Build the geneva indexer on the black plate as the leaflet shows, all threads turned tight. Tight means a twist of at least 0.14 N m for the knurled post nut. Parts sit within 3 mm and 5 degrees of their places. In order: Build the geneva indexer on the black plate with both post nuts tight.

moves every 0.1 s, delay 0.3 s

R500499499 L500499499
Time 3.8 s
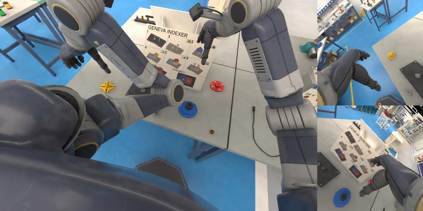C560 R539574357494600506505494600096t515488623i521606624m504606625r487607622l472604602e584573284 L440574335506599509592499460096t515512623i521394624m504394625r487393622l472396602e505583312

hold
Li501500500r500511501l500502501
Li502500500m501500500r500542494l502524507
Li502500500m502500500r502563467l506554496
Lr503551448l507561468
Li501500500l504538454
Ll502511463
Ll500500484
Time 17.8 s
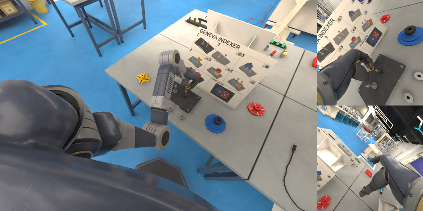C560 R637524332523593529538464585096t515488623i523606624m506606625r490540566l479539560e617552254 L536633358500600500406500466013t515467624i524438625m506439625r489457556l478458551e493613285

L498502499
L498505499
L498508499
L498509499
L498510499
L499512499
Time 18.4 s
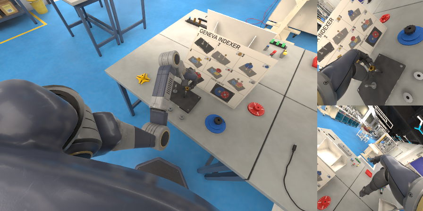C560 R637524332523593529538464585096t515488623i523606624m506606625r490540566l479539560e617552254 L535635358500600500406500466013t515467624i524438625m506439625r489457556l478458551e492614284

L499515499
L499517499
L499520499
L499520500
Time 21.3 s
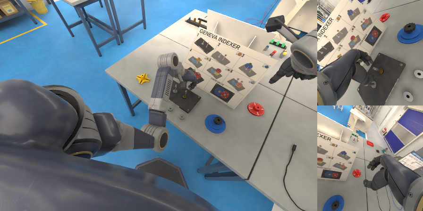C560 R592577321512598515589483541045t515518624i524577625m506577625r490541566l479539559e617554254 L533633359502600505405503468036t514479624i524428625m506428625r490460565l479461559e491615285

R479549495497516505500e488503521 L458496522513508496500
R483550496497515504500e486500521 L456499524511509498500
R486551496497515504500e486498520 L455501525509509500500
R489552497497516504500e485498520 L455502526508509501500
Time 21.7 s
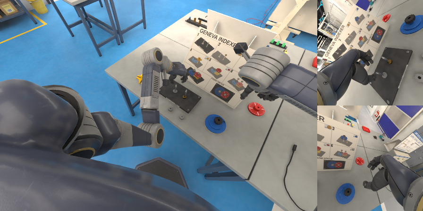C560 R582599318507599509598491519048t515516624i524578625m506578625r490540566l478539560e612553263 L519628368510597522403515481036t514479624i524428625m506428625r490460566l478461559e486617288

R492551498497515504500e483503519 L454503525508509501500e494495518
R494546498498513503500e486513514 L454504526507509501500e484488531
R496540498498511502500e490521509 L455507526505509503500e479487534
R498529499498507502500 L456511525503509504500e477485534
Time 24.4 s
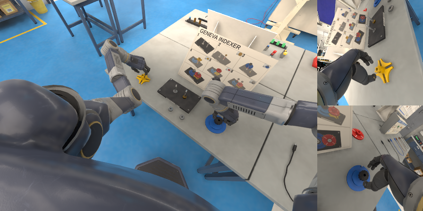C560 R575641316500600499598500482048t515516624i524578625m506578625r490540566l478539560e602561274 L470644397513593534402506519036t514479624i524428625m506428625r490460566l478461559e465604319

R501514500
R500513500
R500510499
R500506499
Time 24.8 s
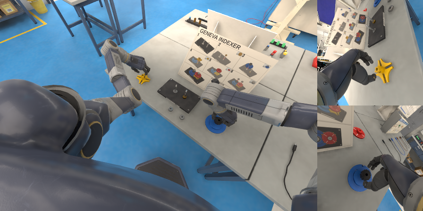C560 R575645316500600500598500482048t515516624i524578625m506578625r490540566l478539560e601564274 L470644397513593534402506519036t514479624i524428625m506428625r490460566l478461559e465604319

R500503499
hold
hold
Rt500504500i500497500m500497500
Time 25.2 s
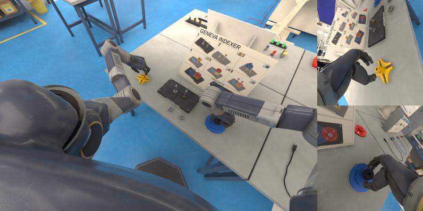C560 R575649316500600500598500482048t515516624i524578625m506578625r490540566l478539560e601567274 L470644397513593534402506519036t514479624i524428625m506428625r490460566l478461559e465604319

Rt500506500i500495500m500496500
Ri500495500m500496500
R500500499t500505500i500495500m500496500
Rt500504500i500498500m500496500
R500499499t499500500i500499500m501500500
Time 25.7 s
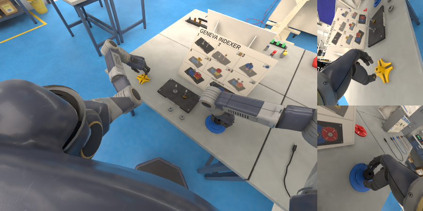C560 R575649316500600500598500482039t515520624i524574625m506574625r490540566l478539560e601567274 L470644397513593534402506519036t514479624i524428625m506428625r490460566l478461559e465604319

R500496499t501513497i499493498m500495498r500500499l501500499
R500491499500499500500t502527492i499486497m500488496r500500497l501500497
R500484499500496500500t504536487i498482495m499483494e503488500
R499478499500493500500i498482495r500500497l501500497e505482499
R497476501500488500500i497481495m499483494r500500497l501500498e506480498
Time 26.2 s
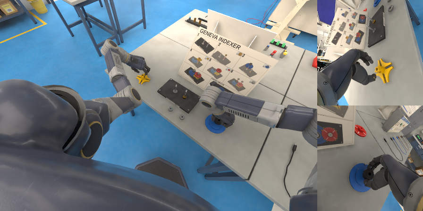C560 R575647316500600500598500483035t515523624i524572625m506572625r490540565l479539558e601566274 L470644397513593534402506519036t514479624i524428625m506428625r490460566l478461559e465604319

R495476504500484500500t503532489i498482496m500484495l500500498
R493478506500483500500t503529490i498483496m500485495r500500497l500500498
R491480508500483500500t502527491i498485496m501487496l500500498
R489482510500482500500t502523494i498488497m500489497r500501497l500501498
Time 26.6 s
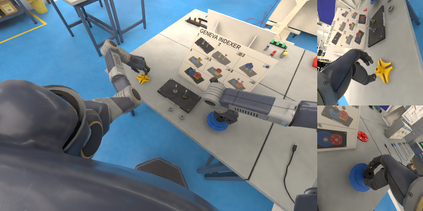C560 R574637317500600500600500500033t515524624i524572625m505572625r490540561l479539555e603557273 L470644397513593534402506519036t514479624i524428625m506428625r490460566l478461559e465604319

R488483512500482500500t502520495i498489498m500491498r500501497l500501498e497484503
R487485513501482500500t501518496i498490498l500501498
R485486513501482500500t501516496i499491498m500492498r500501498
R485488514500482500500t501515497m500493498l500501499
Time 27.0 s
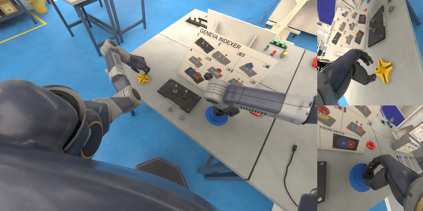C560 R569630322500600500596500527034t515523624i524572625m506572625r490541558l479540553e603551274 L470644397513593534402506519036t514479624i524428625m506428625r490460566l478461559e465604319

R485489514500482500500r499501499
R485490514501482501500t502518496m500492497r499502499e498491501
R484491515501482501500i498491498e498491501
R484492515500482500500e496495503
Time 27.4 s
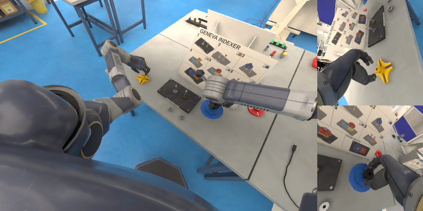C560 R563625329500600500585500553035t515522624i524571625m506572625r490542556l478541551e602547275 L470644397513593534402506519036t514479624i524428625m506428625r490460566l478461559e465604319

R484493515500482500500t501519495e496496503
R484493516501482500500t501520495i499490498e496496503
R484494515501482500500e499498501
R484494515501482501500t501521494m500491497e497499502
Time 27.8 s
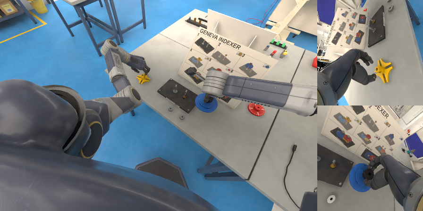C560 R556622336500600500567500574035t516522625i524571625m506571625r490543556l478542551e600544276 L470644397513593534402506519036t514479624i524428625m506428625r490460566l478461559e465604319

R484495516500482501500i498489497e496499503
R484496516500482500500
R484496515501482500500
R484497515501482500500
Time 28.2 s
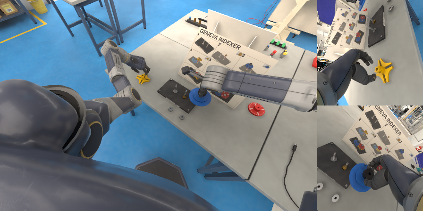C560 R548620343500600500544500590034t515523624i524572626m506572625r490543556l478542551e599543277 L470644397513593534402506519036t514479624i524428625m506428625r490460566l478461559e465604319

R483497515501482501500t502523494i499488498m501490497
R483497515500482501500i499488497e494501505
R484498516500482500500
R484498516501482500500
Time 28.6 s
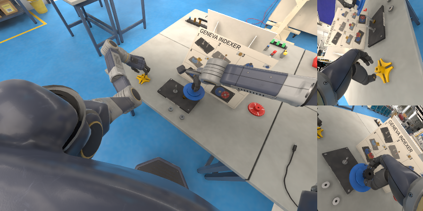C560 R541619351500600500517500599034t515523624i524572625m506572625r490543556l478542551e597544279 L470644397513593534402506519036t514479624i524428625m506428625r490460566l478461559e465604319

R483499515501482501500
R484500515501482500500
R484502515501482500500t502522494e488509509
R484502516501482500500 Le501498501
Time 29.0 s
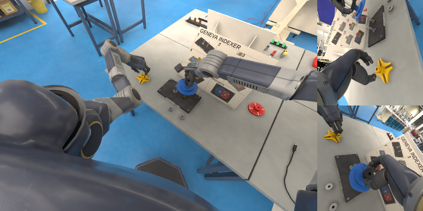C560 R533618359499600500489500599034t515523624i524571625m506572625r490543556l478542551e594546281 L470644397513593534402506519036t514479624i524428625m506428625r490460566l478461559e465604319

R485503515501483500500
R487507511500485500500
R491511508500487500500
R495510504501491500500
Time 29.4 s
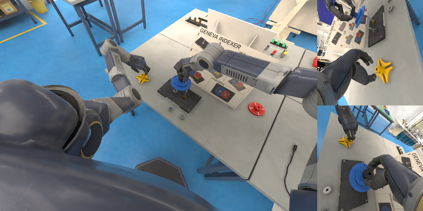C560 R526620366500600500463500593034t515523624i524571625m506572625r490543556l478542551e589551285 L470644397513593534402506519036t514479624i524428625m506428625r490460566l478461559e466604319

R498509501
R500506499500499500500
R500503498
R500501498
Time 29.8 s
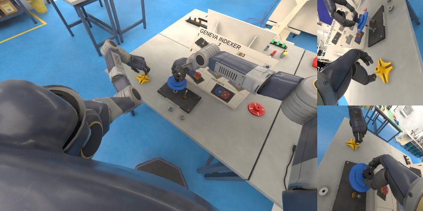C560 R523625369500600500451500587034t515523624i524571625m506572625r490543556l478542551e585557287 L470644397513593534402506519036t514479624i524428625m506428625r490460566l478461559e466604318

hold
hold
R501500498501500500500 L500501498
R500501497 L501504498
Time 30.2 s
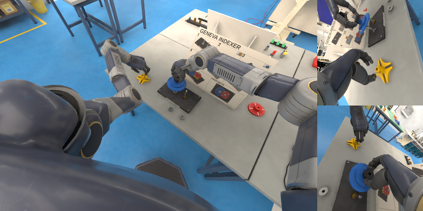C560 R523626369500600500451500587034t515523624i524571625m506572625r490543556l478542551e585558287 L470644397513593534402506519036t514479624i524428625m506428625r490460566l478461559e466604319

R500504497501499499500 L501509499
R500506497 L501511499
R500507498501500499500 L500512499
R500508498 L500512499
